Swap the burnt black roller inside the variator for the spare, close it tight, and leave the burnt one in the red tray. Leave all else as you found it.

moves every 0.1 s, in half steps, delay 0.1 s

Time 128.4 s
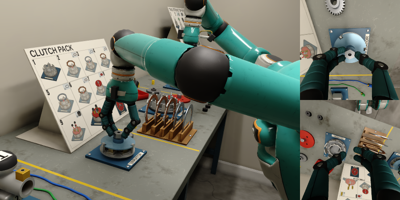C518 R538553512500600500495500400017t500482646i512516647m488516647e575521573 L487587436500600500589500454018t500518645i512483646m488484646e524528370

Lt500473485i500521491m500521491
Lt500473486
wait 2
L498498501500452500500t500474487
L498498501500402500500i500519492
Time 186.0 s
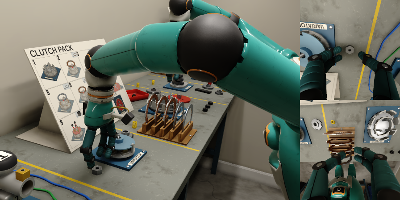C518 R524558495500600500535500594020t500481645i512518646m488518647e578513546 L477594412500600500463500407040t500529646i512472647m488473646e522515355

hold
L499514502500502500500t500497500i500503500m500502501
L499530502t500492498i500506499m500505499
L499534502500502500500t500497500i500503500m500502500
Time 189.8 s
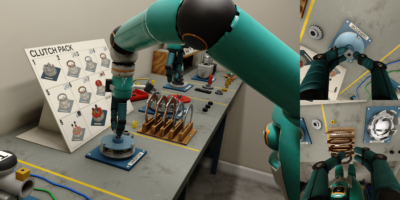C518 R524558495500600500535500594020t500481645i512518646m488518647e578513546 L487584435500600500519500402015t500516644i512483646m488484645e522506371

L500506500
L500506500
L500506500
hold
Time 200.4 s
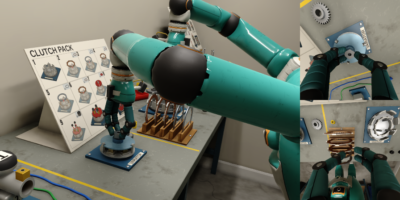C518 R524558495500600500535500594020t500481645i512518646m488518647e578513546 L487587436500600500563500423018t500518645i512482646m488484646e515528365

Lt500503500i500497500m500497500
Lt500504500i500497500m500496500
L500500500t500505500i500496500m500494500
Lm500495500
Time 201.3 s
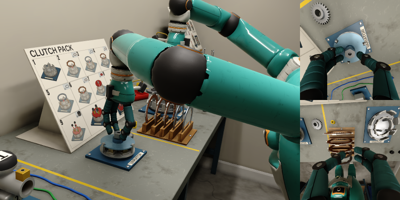C518 R524558495500600500535500594020t500481645i512518646m488518647e578513546 L487587436500600500563500422031t500525645i512476647m488476646e515528365

L500500500500402500500e504486501
L500500500500386500500
L500498500499386502500
L500500500499384502500
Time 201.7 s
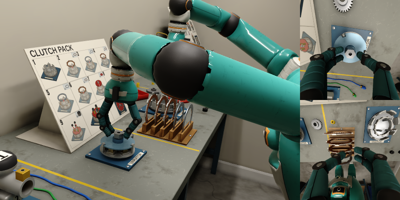C518 R524558495500600500535500594020t500481645i512518646m488518647e578513546 L487586435500600500600500490031t500525645i512476647m488476646e515525366

L500500500500384500500
L500500500502384501500e504486501
L500500500502384501500
L500500500500384500500
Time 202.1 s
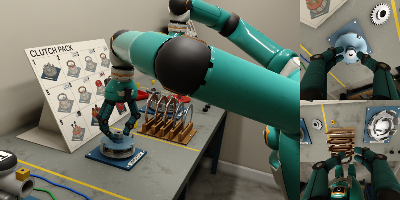C518 R524558495500600500535500594020t500481645i512518646m488518647e578513546 L487586436500600500571500570031t500525645i512476647m488476646e516523366

L500500500500384500500e503488505
L500500500500384500500
L502500501500386500500
L500500500500386500500e505484503
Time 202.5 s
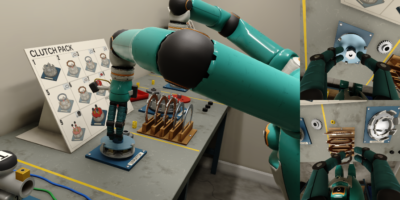C518 R524558495500600500535500594020t500481645i512518646m488518647e578513546 L487587435500600500492500600031t500525645i512476647m488476646e516521366

L500500500500384500500
L500498500500384500500
L500500500500384500500e505484503
L500500500500384500500
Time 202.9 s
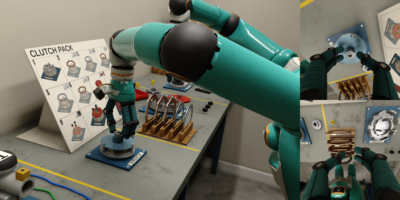C518 R524558495500600500535500594020t500481645i512518646m488518647e578513546 L487587435500600500418500557031t500525645i512476647m488476646e517517367

L500500500500386500500
L500500500500386500500
L500500500500384500500e507482506
L500500500500384500500
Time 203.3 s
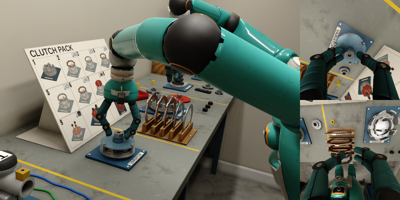C518 R524558495500600500535500594020t500481645i512518646m488518647e578513546 L487586435500600500403500474031t500525645i512476647m488476646e519514368

L502500501500384500500t500498500i500502500m500502500
L502500501500384500500t500493498i500505498m500504499e509480506
L499500502500392500500t500497500i500503500m500502500
L500500500500434500500t500496500i500504500m500504500
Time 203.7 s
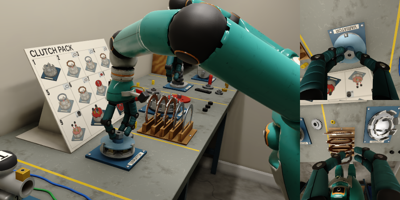C518 R524558495500600500535500594020t500481645i512518646m488518647e578513546 L487587435500600500456500410024t500521644i512480646m488479646e520510370

L500500500500476500500t500498501i500503501m500503501
Lt500497501i500504501m500504501
Lt500499500i500501500m500501500
Lt500486494i500511496m500510496
Lt500477488i500518491m500517492
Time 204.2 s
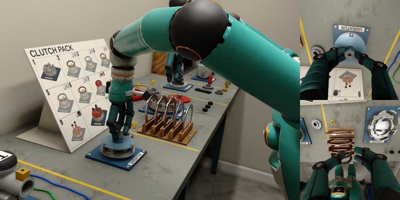C518 R524558495500600500535500594020t500481645i512518646m488518647e578513546 L487586435500600500465500406020t500519646i512482647m488482647e520510370

Lt500479490i500517493m500515494
Lm500515495
Lt500479491i500516494m500515495
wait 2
Lt500482492i500514495m500513495
L499498502t500486494i500512496m500510496
Lt500487495i500511497m500510497
Lm500509497
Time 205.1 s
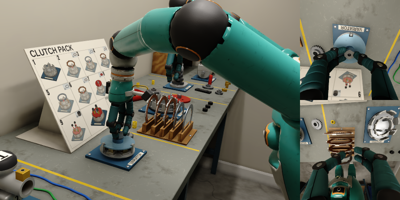C518 R524558495500600500535500594020t500481645i512518646m488518647e578513546 L487587435500600500465500406016t500517645i512484646m488483646e520510370

L499498502t500486494i500512496m500510497
Lt500485493m500511496
Lt500484493i500513495
L499498502502526501500t500486494i500511496m500510497
L499498502502572501500
L499498502500604500500t500487495m500509497
L499498502500616500500i500510496e495514497
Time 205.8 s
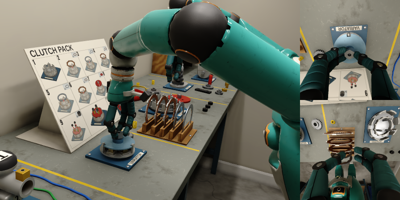C518 R524558495500600500535500594020t500481645i512518646m488518647e578513546 L487587435500600501435501424016t500517645i512484646m488483646e519513369

L500498500500618500500t500488495m500508497
L500498500499616502500i500509496
L500498500499614502500t500489495
L500498500500616500500t500493497i500506498m500505498e495514495
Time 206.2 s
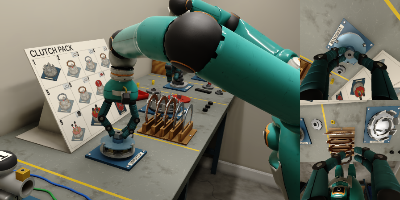C518 R524558495500600500535500594020t500481645i512518646m488518647e578513546 L487587436500600500400500501017t500517645i512484646m488483646e518516368

L501498498500616500500t500492497
L501498498500616500500t500490497i500507498m500506498e497510497
L501500498498616499500t500489496m500507498
L501500498498616499500t500487495i500509497m500509497
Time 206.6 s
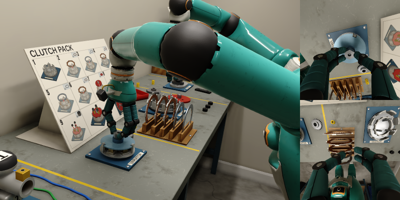C518 R524558495500600500535500594020t500481645i512518646m488518647e578513546 L487587436500600500437500578017t500518645i512484646m488483646e517519367

L501498498500616500500e497510495
L499500496500616500500t500486494i500510497m500509497
L499500498500614500500t500487495i500508497m500508497
L499498498500614500500t500488495i500507497e497512495
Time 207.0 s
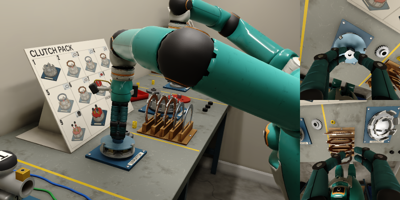C518 R524558495500600500535500594020t500481645i512518646m488518647e578513546 L487587436500600500519500598016t500518645i512485646m488484646e516522367

L499498496500616500500m500507497
L499500498500616500500t500489496i500506498m500506498e499506498
L497500497499616502500
L497498497499616502500t500487495i500507498
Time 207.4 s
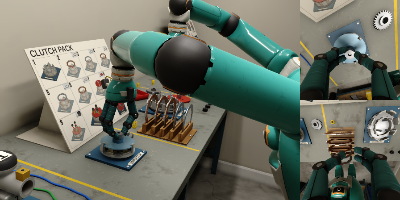C518 R524558495500600500535500594020t500481645i512518646m488518647e578513546 L487587436500600500588500548017t500518645i512485646m488484646e515524366

L497500497500616500500
L497500497498616499500e498508499
L497500497500614500500t500489496i500506498
L497500497500614500500m500505498
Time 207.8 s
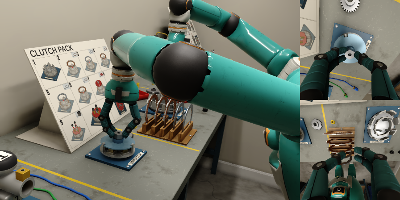C518 R524558495500600500534500594020t500481645i512518646m488518647e578513546 L487587436500600500593500463017t500518645i512484646m488484646e515527365

L496498499499590502500t500494498i500503499m500503499
L496500499499544502500t500501500i500501500m500501500
Lt500502500i500499500m500499500
Lt500503500i500497500m500497500
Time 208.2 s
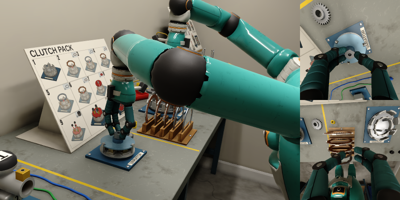C518 R524558495500600500534500594020t500481645i512518646m488518647e578513546 L487587436500600501562501422019t500519646i512484647m488483646e514528365

Lt500503500i500496500m500496500
Lt500505500i500494500m500495500
L500500500t500504500i500494500m500496500
Lt500502500i500496500m500497500
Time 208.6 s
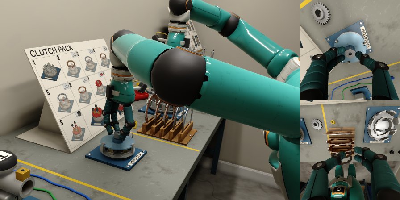C518 R524558495500600500534500594020t500481645i512518646m488518647e578513546 L487587436499600501563501422028t500524646i512479647m488479646e514528365

Lm500498500
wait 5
L501502498
hold
hold
